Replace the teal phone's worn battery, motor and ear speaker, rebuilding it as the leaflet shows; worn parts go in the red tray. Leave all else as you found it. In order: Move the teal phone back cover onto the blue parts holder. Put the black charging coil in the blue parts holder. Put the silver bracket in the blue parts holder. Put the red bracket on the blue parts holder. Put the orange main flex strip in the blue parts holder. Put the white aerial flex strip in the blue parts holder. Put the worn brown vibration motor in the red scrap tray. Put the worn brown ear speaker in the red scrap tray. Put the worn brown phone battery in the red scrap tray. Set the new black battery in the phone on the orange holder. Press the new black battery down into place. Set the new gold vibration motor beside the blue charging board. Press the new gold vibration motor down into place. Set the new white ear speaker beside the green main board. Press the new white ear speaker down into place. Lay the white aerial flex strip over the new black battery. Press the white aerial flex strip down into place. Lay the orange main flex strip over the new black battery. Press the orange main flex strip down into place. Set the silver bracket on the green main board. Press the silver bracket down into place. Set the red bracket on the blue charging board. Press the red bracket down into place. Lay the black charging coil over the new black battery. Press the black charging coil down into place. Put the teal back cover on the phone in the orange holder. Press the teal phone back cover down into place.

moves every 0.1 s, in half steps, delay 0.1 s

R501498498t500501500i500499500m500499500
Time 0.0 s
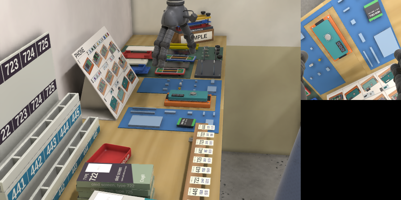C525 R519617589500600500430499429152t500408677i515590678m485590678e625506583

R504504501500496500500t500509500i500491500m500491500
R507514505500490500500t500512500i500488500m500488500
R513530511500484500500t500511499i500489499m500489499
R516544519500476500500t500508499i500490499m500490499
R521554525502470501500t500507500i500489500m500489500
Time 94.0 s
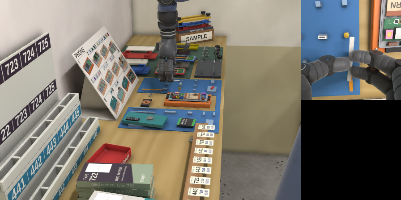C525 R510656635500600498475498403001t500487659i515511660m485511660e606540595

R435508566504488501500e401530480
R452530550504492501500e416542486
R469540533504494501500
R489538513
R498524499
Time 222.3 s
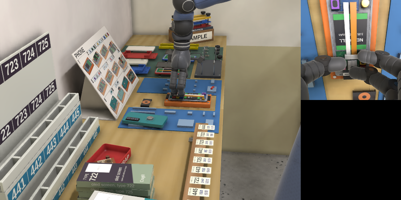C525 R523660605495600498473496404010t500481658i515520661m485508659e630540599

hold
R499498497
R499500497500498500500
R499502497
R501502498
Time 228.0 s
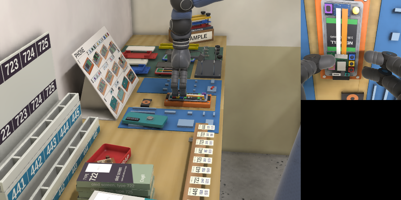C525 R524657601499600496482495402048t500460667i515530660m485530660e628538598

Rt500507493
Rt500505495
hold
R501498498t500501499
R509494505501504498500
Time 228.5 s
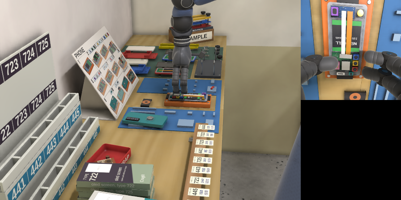C525 R525656602499600495482495402040t500468659i515530660m485530660e628538598

R520490514503506499500t500504500i500496500m500496500
R536492528504510500500t500505500i500495500m500495500e532500501
R552496543504516500500t500505500i500495500m500495500e544506503
R563496553505520498500i500495500m500495500e552508504
R572498559505522498500t500503500i500496500e554510503
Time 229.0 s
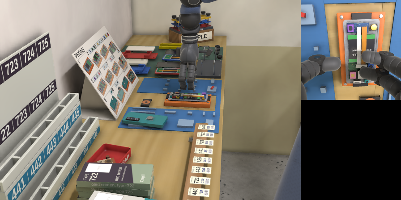C525 R536656612500600498470498405029t500473659i515525660m485525660e639538598

R575498562505524498500e557512502
R572498559505524498500t500499500i500499500m500499500e553512501
R560498550507520498500t500501499i500498499m500498499
R549504540508516496500t500502500i500499500m500499500
R530514524t500502499i500498499m500499500
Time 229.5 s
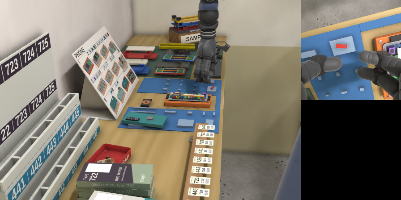C525 R554656628501600503451503413024t500475659i515522660m485522659e653540598

R512520509501502498500t500502500i500500501m500500501
R502512501t500501500i500501500
hold
hold
R501496496
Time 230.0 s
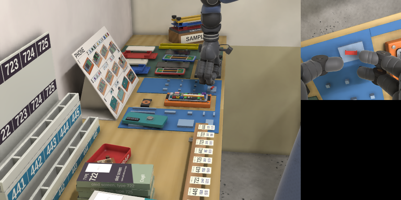C525 R556660629502600503451503413023t500476659i515522660m485522660e653542599

R501500498
R499510497502502501500
R498520499502504501500
R500522500
R500518500499502502500
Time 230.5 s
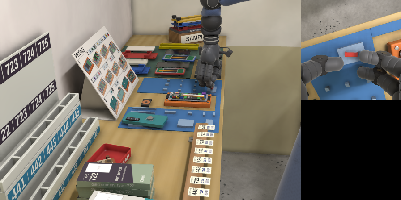C525 R556664630502600503449504414023t500476659i515522660m485522660e653544599

R499510497
R500504496502502501500
hold
R501498498500500500500
hold
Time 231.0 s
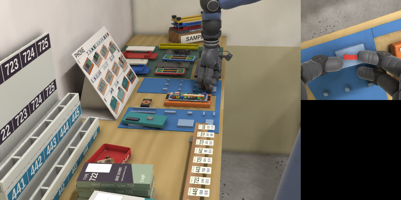C525 R556666630501600504448504415023t500476659i515522660m485522660e653545600

Rt500505500i500495500m500495500
hold
R500496496i500495500m500495500
Rt500499500i500500501m500494500
Ri500500499m500495500
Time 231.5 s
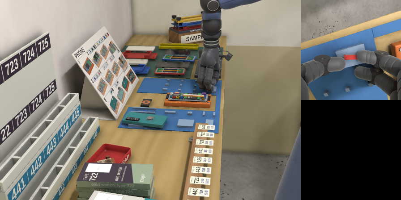C525 R556666630501600503448504415015t500480659i515519661m485516660e653545600

Rm500494500
Rt500499500m500494500
Rm500494500
Rt500502499i500499500m500499499
Rt500505498i500497499m500499498
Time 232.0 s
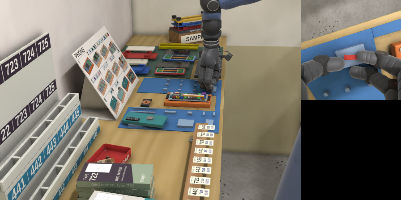C525 R556666630501600503448504415012t500479659i515519659m485508660e653546600

Rt500506500i500496501m500499500
Rt500501500i500499500m500499500
Rt500503499i500498499m500498500
Rt500502498i500497498m500498499
Rt500504498i500496498m500497499
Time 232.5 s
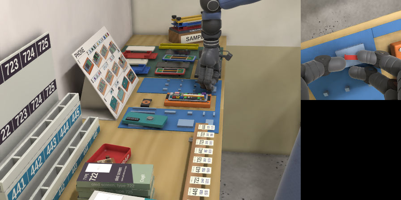C525 R556666630501600503448504415010t500481659i515520660m485506659e653545600

hold
Ri500495498
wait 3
R501492498
R501488498e496494499
R499486497
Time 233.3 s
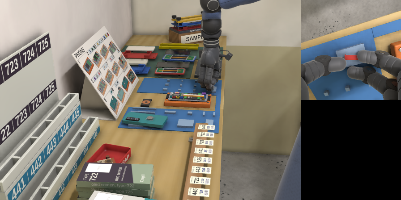C525 R556665630501600503448503415009t500481659i515520660m485505659e653545599

R499484497
R501486498
R501488498
hold
R499494497
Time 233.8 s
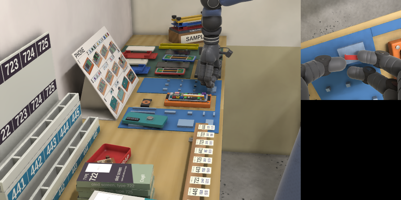C525 R556662630501600503448504415009t500481659i515520661m485505659e653543599

hold
hold
R500484496
R498470493
R491462478500494500500
R483466460500488500500
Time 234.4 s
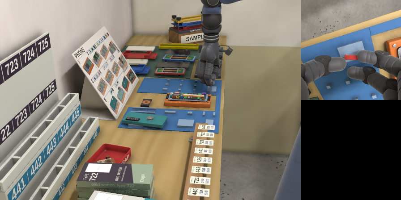C525 R555659629501600503449503414009t500481659i515520661m485504659e654541598

R472480438501480498500e482484497
R465492423501476498500e473486498
R462496418498476499500e472492500
R464500418498476499500e470496502
R471506434500478500500e471500502
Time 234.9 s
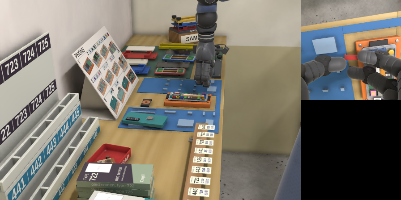C525 R547655610501600504467504406009t500481659i515520661m485504659e647537598

R478514449500482500500e480504503
R488520470
R494522487497498501500
R499512497
hold
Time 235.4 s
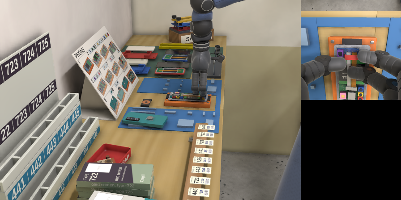C525 R542660601501600504477504403009t500481659i515520661m485504659e643539599

R501496496
hold
hold
R501500498
R501502498500502500500
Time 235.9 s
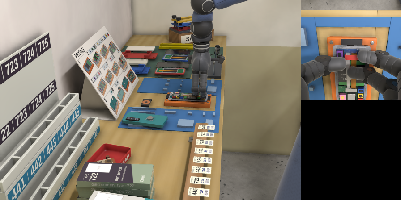C525 R542660601500600503477503403009t500481659i515520661m485504659e643539599

R501502496
hold
hold
R499498497t500502499i500496498
Rt500501500i500499500
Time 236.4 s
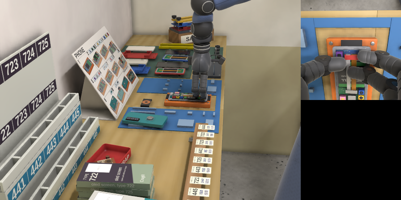C525 R543661601500600503476503403009t500481659i515520660m485504659e643539599

Rt500499500i500501500m500501500
Rt500498500i500503500m500503500
Rt500496500i500504500m500504500
R501498498t500495500i500505500m500505500
Rt500495501i500505500m500513501
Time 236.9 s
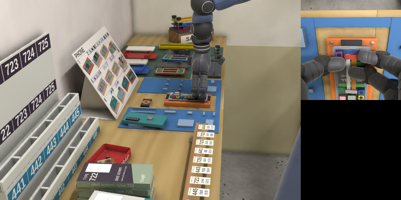C525 R543661601500600503476503403014t500479659i515522660m485507659e643539599

Rt500496500i500504500m500512501
Ri500503500
hold
hold
Rt500501500m500501500
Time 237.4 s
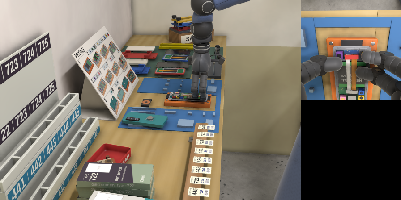C525 R543661601500600503476503403026t500475658i515527660m485520660e643539599

Rt500502500
hold
Rt500503500i500500501
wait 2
R501492498
R500486496i500500501
R499486491i500498500
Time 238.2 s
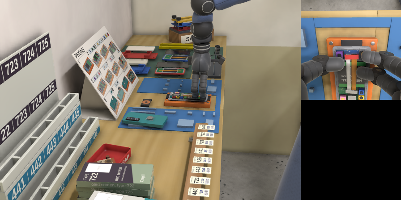C525 R543661601500600503476503403023t500478658i515527661m485520660e644539599

R501488485496498500500t500494500i500503499m500507500
R503492475491494501500t500490500i500506499m500510500
R503496469490494503500i500504499
R502500471491494501500i500502500
R501500479493494502500
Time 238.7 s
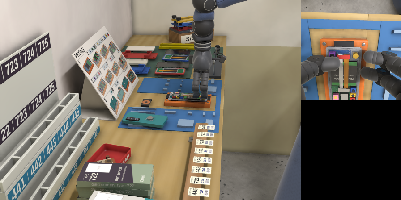C525 R543659596499600497480497402038t500469658i515530660m485529660e646540599

R499500487
hold
hold
hold
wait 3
R501498498
